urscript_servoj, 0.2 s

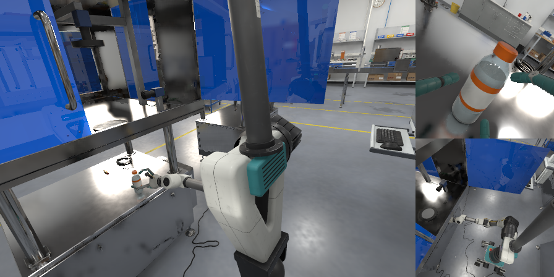R joints 37 10 -11 57 -142 12 -116, 897 -149 73, 94 14 -30, 15 -99 0, 90, tips 0 -51 199, 45 26 200, -45 25 199. Torso joints 236. Base. Camera -147 355 771, 62 -69 -38, -76 -64 -7
servoj([0.6392, 0.1712, -0.1867, 0.9870, -2.4752, 0.2013, -2.0184])
rq_move(124)
set_thumb([0.000, -0.051, 0.199])
set_index([0.045, 0.026, 0.200])
set_middle([-0.045, 0.025, 0.199])
set_torso([0.236])
set_base([0.000, 0.000, 0.0000])

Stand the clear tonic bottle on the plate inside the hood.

servoj([0.7026, 0.2003, -0.2852, 0.8819, -2.4000, 0.1323, -2.0081])
rq_move(123)
set_thumb([0.000, -0.052, 0.199])
set_middle([-0.045, 0.026, 0.199])
